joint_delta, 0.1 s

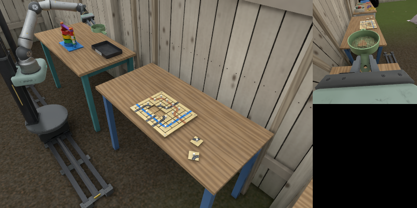R joints -55 36 -46 77 -38 70 -86, 636 80 1103, 38 -79 -48, -90 -43 0, 25. Torso joints 412. Base. Camera 638 -1922 1809, 21 74 -64, 96 -28 0

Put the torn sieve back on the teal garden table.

R500501500499500500500475 B472560500
